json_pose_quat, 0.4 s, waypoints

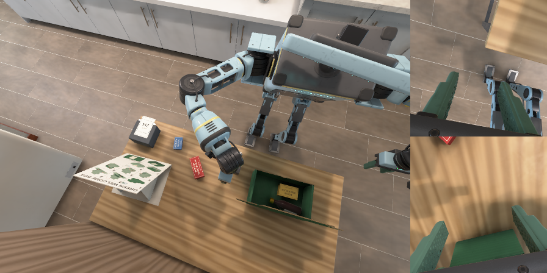R 553 -258 951, 0 0 -100, -100 5 0, 82. L 389 306 974, 0 -1 -100, -1 -100 1, 50. Base. Camera 699 -256 1771, -32 -16 -94, -27 96 -7
{"right": {"position": [0.553, -0.258, 0.951], "rotation": [0.002, -0.688, 0.726, 0.000], "gripper": 0.082}, "left": {"position": [0.389, 0.306, 0.974], "rotation": [0.006, 1.000, -0.005, 0.002], "gripper": 0.050}, "base": [0.000, 0.000, 0.000]}

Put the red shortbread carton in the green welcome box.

{"right": {"position": [0.584, -0.358, 0.933], "rotation": [0.001, -0.469, 0.883, -0.002]}, "left": {"position": [0.389, 0.307, 0.973], "rotation": [0.005, 1.000, -0.005, 0.002]}}
